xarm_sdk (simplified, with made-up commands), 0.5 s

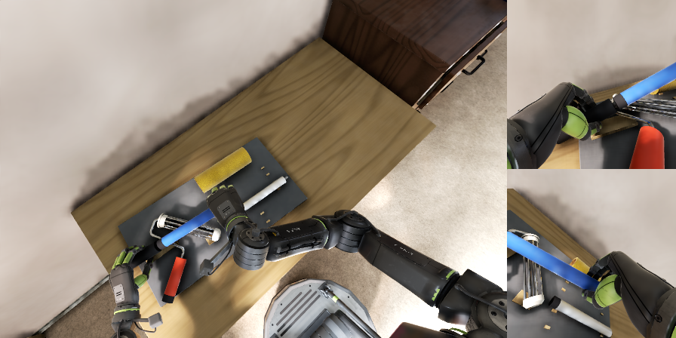R 588 8 946, 26 -16 -95, 96 -6 28, 23, tips 15 27 124, 21 65 126, 4 64 125, -13 58 121, -28 60 109. L 646 260 855, 44 -59 -68, -82 3 -56, 27, tips 16 -24 124, 21 -67 125, 5 -67 125, -12 -66 122, -27 -64 109. Base. Camera 387 64 1668, 29 -25 -92, -66 -76 0
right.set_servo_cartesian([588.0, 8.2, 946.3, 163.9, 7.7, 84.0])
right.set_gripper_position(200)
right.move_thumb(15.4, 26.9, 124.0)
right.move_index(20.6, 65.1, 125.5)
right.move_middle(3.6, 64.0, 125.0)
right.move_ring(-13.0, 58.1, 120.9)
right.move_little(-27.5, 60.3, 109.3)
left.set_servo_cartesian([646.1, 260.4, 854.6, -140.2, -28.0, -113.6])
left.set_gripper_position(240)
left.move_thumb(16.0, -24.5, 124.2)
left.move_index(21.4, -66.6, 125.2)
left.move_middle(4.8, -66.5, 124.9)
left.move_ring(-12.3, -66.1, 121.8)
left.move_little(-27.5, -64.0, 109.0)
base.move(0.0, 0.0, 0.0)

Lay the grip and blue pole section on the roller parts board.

right.set_servo_cartesian([587.8, 8.1, 945.3, 163.8, 7.7, 84.0])
right.set_gripper_position(69)
right.move_thumb(15.4, 48.0, 117.5)
right.move_index(20.6, 49.2, 120.6)
right.move_middle(4.6, 55.6, 122.6)
right.move_ring(-12.1, 55.6, 120.6)
right.move_little(-27.6, 60.9, 109.3)
left.set_servo_cartesian([646.5, 261.1, 852.0, -140.4, -27.9, -113.0])
left.set_gripper_position(130)
left.move_thumb(16.6, -29.0, 123.2)
left.move_index(20.9, -64.7, 124.7)
left.move_middle(4.9, -66.1, 124.4)
left.move_ring(-12.3, -66.2, 121.8)
left.move_little(-27.3, -64.2, 109.0)
base.move(0.0, 0.1, 0.0)
